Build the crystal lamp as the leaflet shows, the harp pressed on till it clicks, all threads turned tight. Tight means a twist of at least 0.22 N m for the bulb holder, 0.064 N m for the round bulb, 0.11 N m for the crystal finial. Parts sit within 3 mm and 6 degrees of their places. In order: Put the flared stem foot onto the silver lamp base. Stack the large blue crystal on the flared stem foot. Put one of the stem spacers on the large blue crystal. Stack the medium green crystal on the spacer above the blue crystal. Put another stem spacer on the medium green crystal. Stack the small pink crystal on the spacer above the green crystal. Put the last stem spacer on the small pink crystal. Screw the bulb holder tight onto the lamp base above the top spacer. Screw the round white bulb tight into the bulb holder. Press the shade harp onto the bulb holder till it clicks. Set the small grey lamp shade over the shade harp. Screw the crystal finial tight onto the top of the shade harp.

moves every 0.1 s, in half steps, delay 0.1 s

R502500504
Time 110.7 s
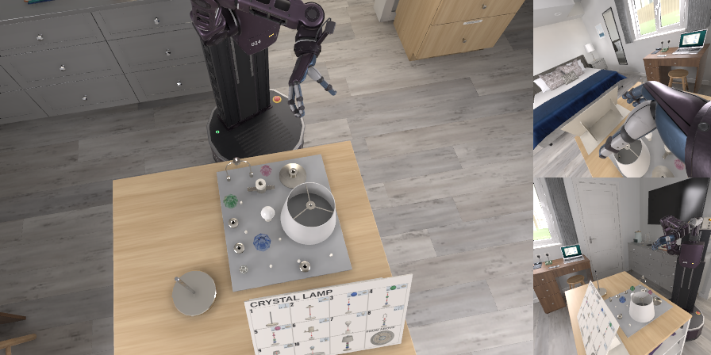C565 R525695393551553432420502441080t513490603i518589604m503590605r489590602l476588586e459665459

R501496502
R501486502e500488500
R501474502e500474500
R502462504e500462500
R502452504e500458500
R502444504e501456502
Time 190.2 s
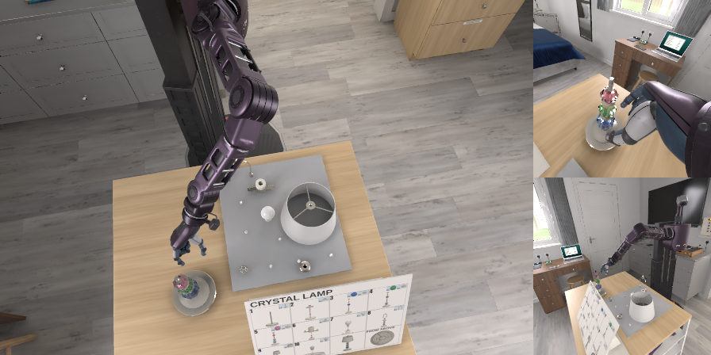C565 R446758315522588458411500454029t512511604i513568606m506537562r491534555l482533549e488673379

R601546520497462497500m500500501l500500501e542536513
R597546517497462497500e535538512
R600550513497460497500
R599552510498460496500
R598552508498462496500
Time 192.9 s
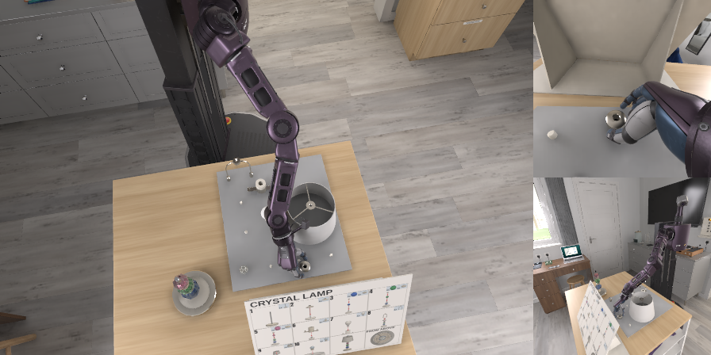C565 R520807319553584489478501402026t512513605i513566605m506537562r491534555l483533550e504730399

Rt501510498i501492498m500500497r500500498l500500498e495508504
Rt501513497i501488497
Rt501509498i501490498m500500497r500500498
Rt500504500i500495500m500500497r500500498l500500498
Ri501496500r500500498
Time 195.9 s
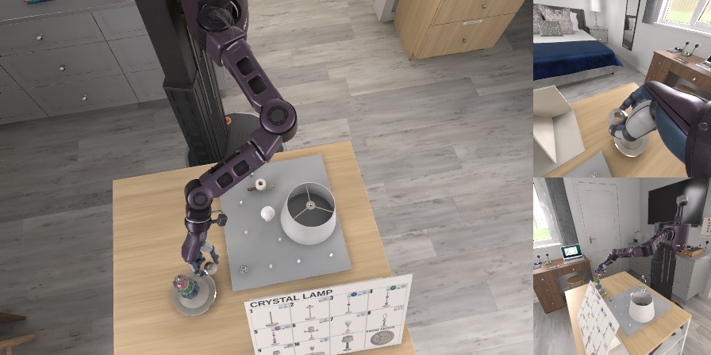C565 R454749306540584463431501428016t513519604i512559606m506537555r492535549l482534545e502701385

R430468481500516500500
R439476484500514500500
R446484485498512501500
R461498490498508501500
R474508493500506500500
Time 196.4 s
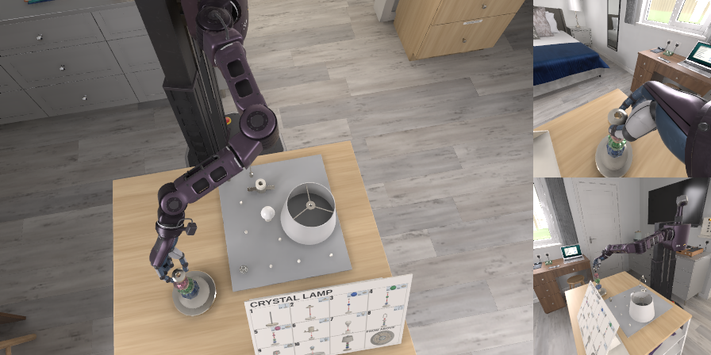C565 R438743301535584458423500436016t513519604i512559606m506537555r492535549l482534545e490698379

R488508496
R496502502
hold
hold
hold
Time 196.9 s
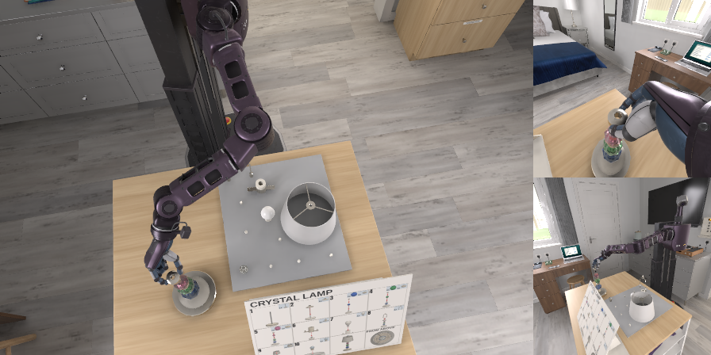C565 R434745300534584457421500439016t513519604i512559606m506537555r492535549l482534545e487698377

R501498502
R503500501
R505504502e500496500
R506508504e500498500
R504510505
R502510504
R501510502
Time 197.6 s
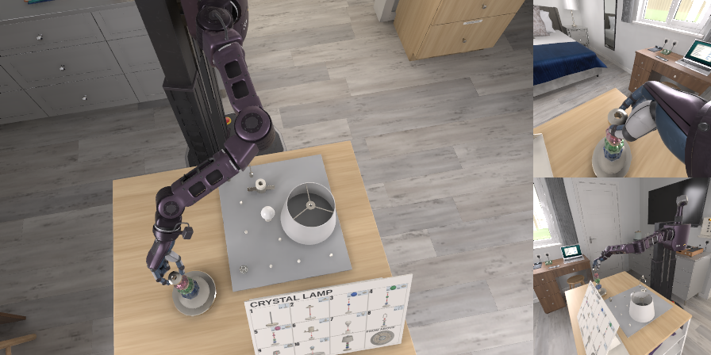C565 R435746300534584457421500439016t513519604i512559606m506537555r492535549l482534545e488698378

R501510502
hold
hold
hold
R502514504
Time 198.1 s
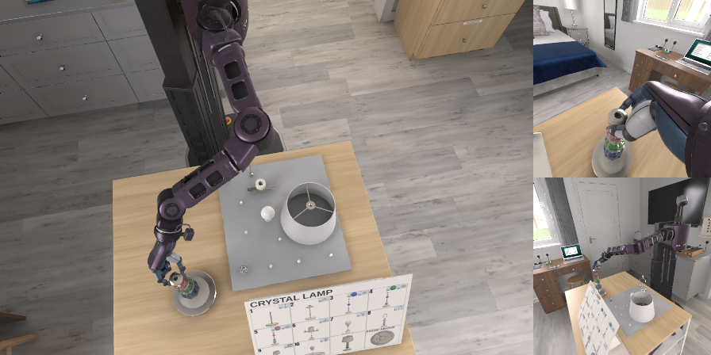C565 R435749300534584457421500439016t513519604i512559606m506537555r492535549l482534545e487699378

R502528504
R499528503
R501520502t500504499i501495499
Rt500502500i500498500
R502502504t500499500i500501500
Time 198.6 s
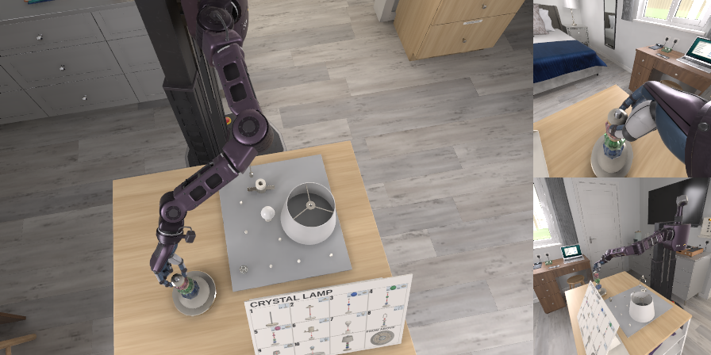C565 R435754300534584457421500438016t513519604i512559606m506537555r492535549l482534545e486701377

Rt500497500i500504500
R501500502t500495500i500505500
Rt500492500i500508500m500499503r500499502l500499502
Rt500494500i500505500m500500505r500498503l500499503
Rt500497500m500499506r500498503l500499503
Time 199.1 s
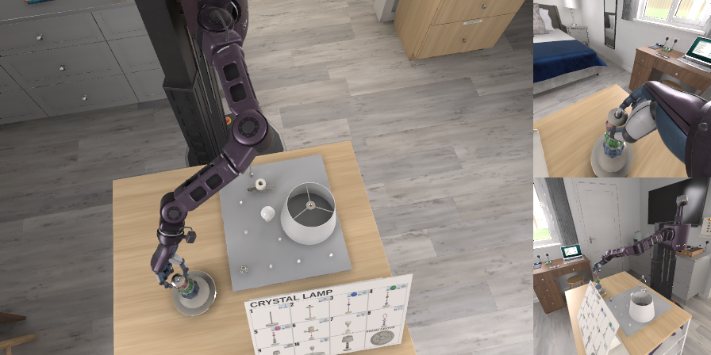C565 R435755300534584457421500438022t513515605i513564606m506537555r492535549l482534545e486701377

R500496504t500498500i500502500r500499503l500500503
R492486516t500497500i500503500
R479474532501498502500m500500501
R478470557504496505500r500500501l500500501
R486474577509496507500r500500501
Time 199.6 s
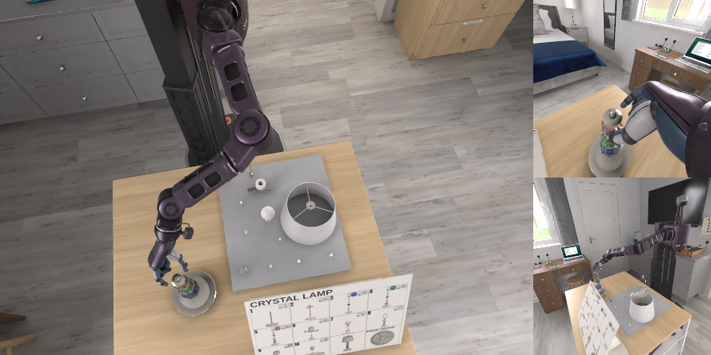C565 R433752303534584457421500438031t512509605i512570606m506536561r492533554l482533549e487701378

R512490588512496508500
R537510591513496510500r500501501
R554526590513494510500
R561534585513494510500
R562538583513494512500
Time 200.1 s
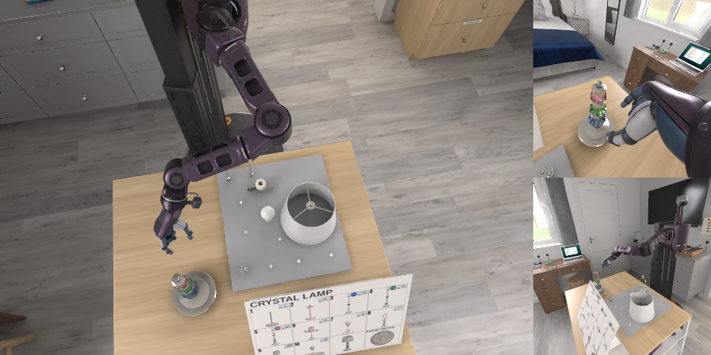C565 R436751322529589465423500436033t512508605i512571606m506536562r492533555l482533550e501703385

R562542583513494512500
R560544584513494512500e562518563
R558546584513494510500e556512564
R555548583515494509500e555516571
R555548583513494512500
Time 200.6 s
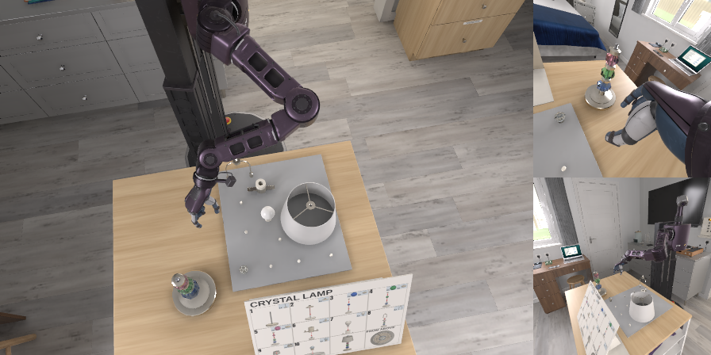C565 R453763346521595477427499431033t512508605i512571606m506536562r492534555l482533550e518708401

R557546583513494512500
R559544582513496512500
R563540580513496510500
R564534578511494511500
R562530574511494511500
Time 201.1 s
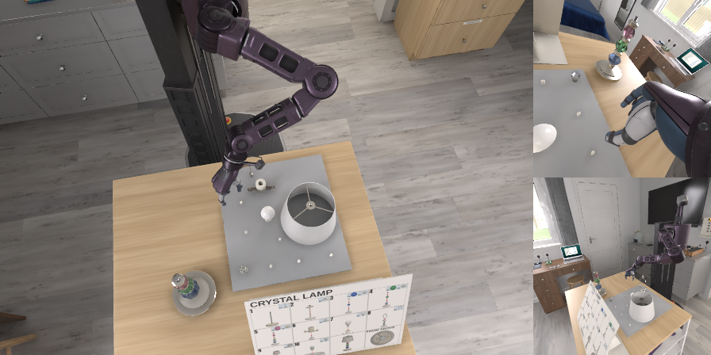C565 R467774367511599489430500428033t512508605i512571606m506536562r492534555l482533550e531711424

R558528569511496511500e525460567
R553526561510496509500e519448542
R546526550507496508500e511452521
R535528538507498506500e506468509
R527530528507498506500e503482503
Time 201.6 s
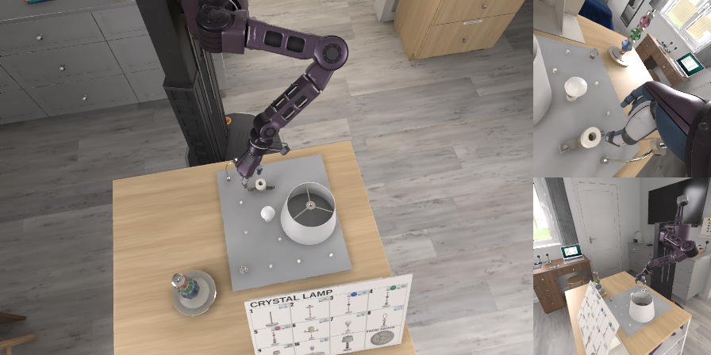C565 R482782384503600497434500425033t512508605i512571606m506536562r492534555l482533550e536702440

R515520516e501492497
hold
hold
hold
hold
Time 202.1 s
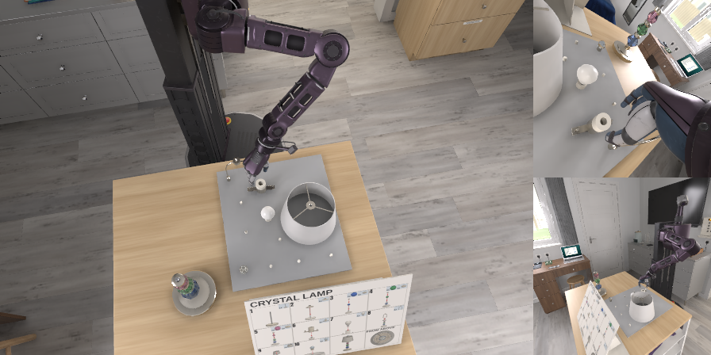C565 R485786388500600500434500425033t512508605i512571606m506536562r492534555l482533550e537699441

R502522499t500503500i500498500
R503544497t500504500e495530487
R503550497t501510499i501491499m500500499r500500499l501500499
R501542497t500503500i500497500m500500501r499500500l501500500
R502532499t500499500i500500499
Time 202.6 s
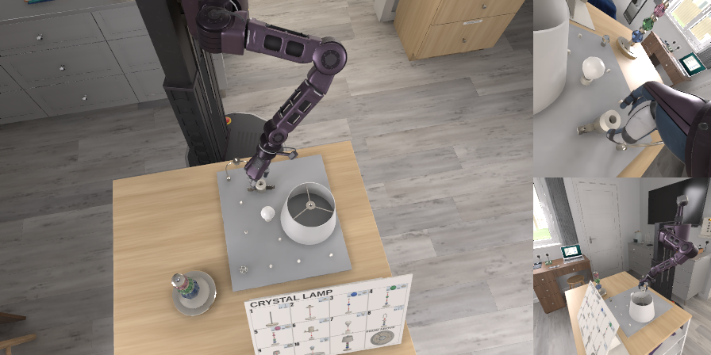C565 R486794387500600500434500425024t513514604i513565605m506536561r492534555l482533549e536704439

R501524502t500503500i500496500r500500501l500500501
R499514503t500504500i500495500
Ri500493500
R500500500t500504500
Rt499500500i500499500
Rt500507499i501494499m500500499r500500499l500500499
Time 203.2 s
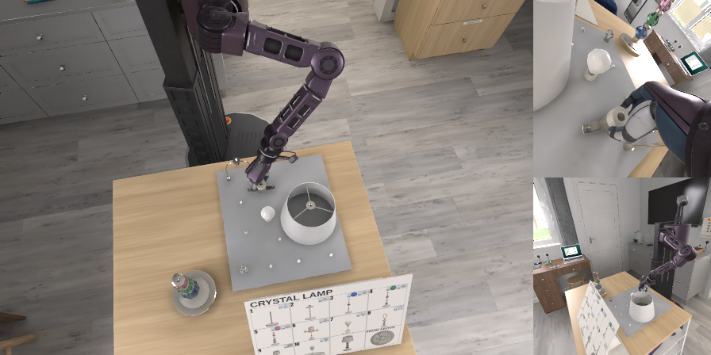C565 R486799386500600500434500425019t513517605i513561605m506536563r492534556l482533550e535709439

Rt501514497i502487497m500500497r500500497l500500498
Rt502518495i502483495
Rt502517496m500500497l501500498
R499494503t502517496i502482496m500500497r500500498l501500498
R499470503r500500498
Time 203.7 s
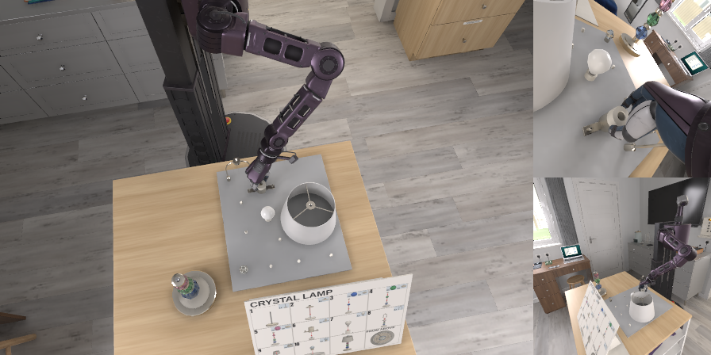C565 R486799386500600500434500425016t513519604i513559605m506536560r492534553l482533548e535709438

R499444498500498500500m500500497r500500498l500500498
R503424481500492500500i502483495r500500498l500500498
R507414463500486500500
R507414443500482500500m500500498r500500498l500500498
R506416431500480500500
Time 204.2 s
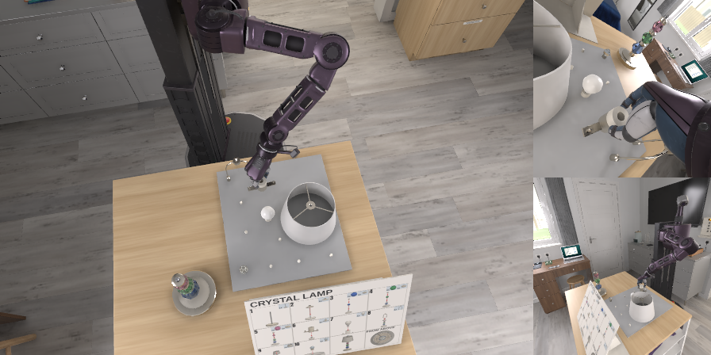C565 R488782381500600500440500420016t513518604i513559605m506536556r492534550l482533545e536697437

R494418422500480500500
R479422422498480501500m500501498r500501499l500501499e479446437
R459428426498480501500e472460431
R445432427500480500500
R432438428499480498500
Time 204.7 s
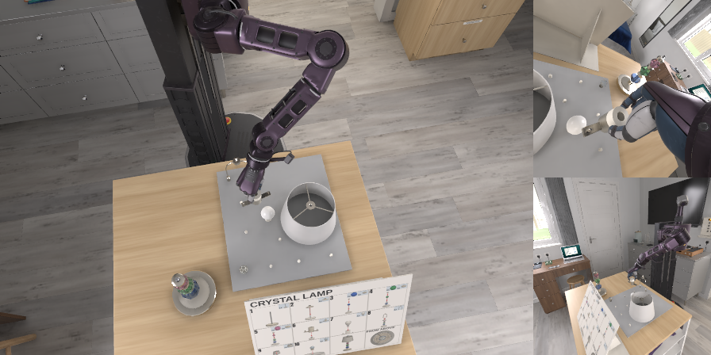C565 R483762361500600501455500411017t513518604i513558605m506537553r492534548l482534543e532682422

R426444431497480499500t503518495r499501499l500501499
R426448431498480501500
R429450425498480501500
R431454420500480500500e429484421
R432458418500480500500e425486427
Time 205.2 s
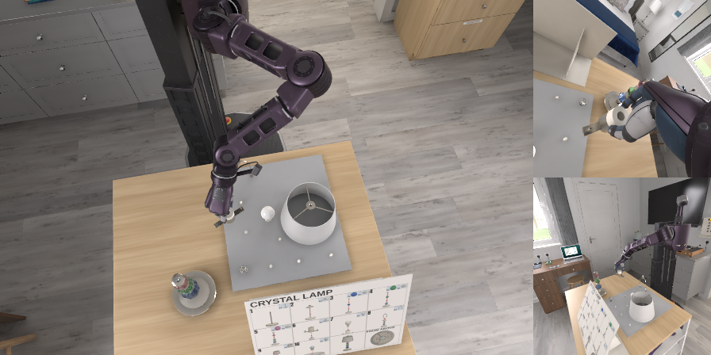C565 R466750343500600501471501404017t513519604i513559605m506537553r491535547l482535543e519678401

R436460416497482499500e421492433
R438462415497482499500
R441464414498482501500
R444466415498482501500
R451470421497482499500
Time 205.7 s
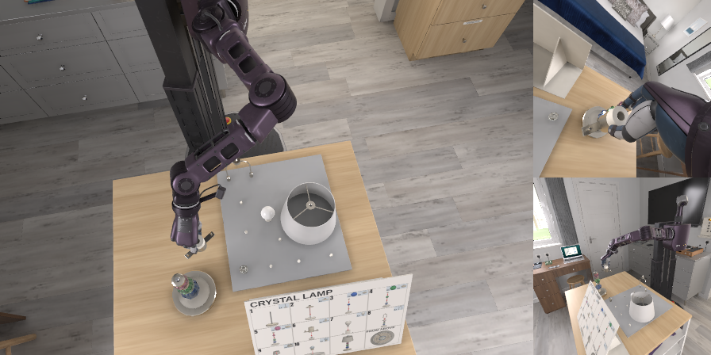C565 R448739318500600501489501401017t513519604i513559605m506537553r491535547l482535543e499676384

R456476429497484499500
R463484441497488499500
R470490452497490499500
R479500463496492500500
R488510475497494499500
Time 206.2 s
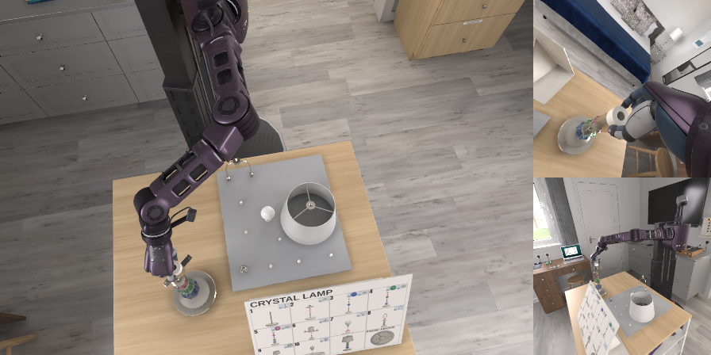C565 R437735302500600501502501400017t514519604i513559605m506537553r491535547l482535543e478680375

R497508486497496499500
hold
hold
hold
hold
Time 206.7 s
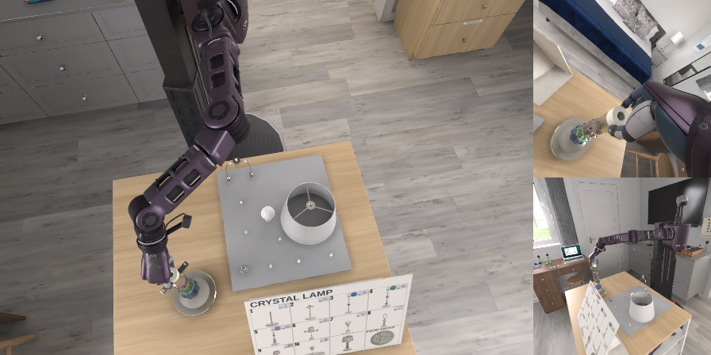C565 R435737299500600500504500400017t514519604i513559605m506537553r491535547l482535543e473682374

hold
R503500503
hold
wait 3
R499504503
R499508503
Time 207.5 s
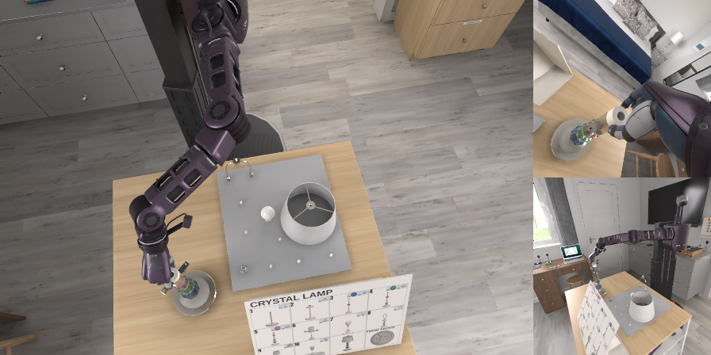C565 R436737299500600500504500400017t514519604i513559605m506537553r491535547l482535543e473682374

R500510504
R500510504
R502510504
R501510502
R501510502
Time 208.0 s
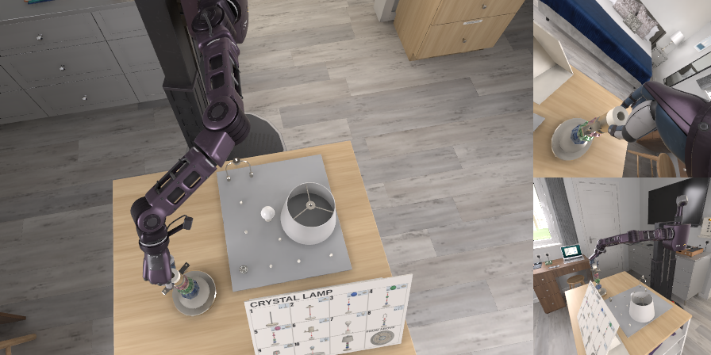C565 R435740299500600500504500400017t514519604i513559605m506537553r491535547l482535543e473683373

R502506504
R502502504
hold
hold
R501500502500538500500
R502500504500576500500
